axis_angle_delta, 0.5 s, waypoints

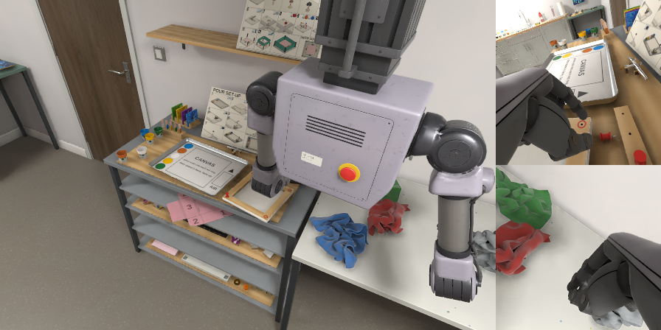R 377 -329 246, -9 -1 -100, 100 0 -9, 0, tips 15 42 122, 21 52 126, 5 49 125, -12 42 60, -27 39 54. L 404 425 90, 25 27 -93, 38 -91 -17, 9, tips 15 -29 124, 22 -63 126, 5 -44 74, -11 -40 66, -27 -38 60. Base. Camera -650 -140 1019, 67 41 -61, 54 -84 2

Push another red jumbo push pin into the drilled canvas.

right thumb: 0.0 0.0 0.0; index: 0.0 -0.2 -0.1; ring: 0.0 0.0 -0.1; little: 0.0 0.0 0.0
left position: 1.3 1.8 -4.0; rotation: -0.15 0.10 -0.98 2.6; gripper: 1.0; thumb: 0.0 0.1 0.0; index: 0.0 0.0 0.0; middle: 0.0 0.0 -0.1; ring: 0.0 0.0 -0.1; little: 0.0 0.0 -0.1
base: 0.0 0.0 0.0
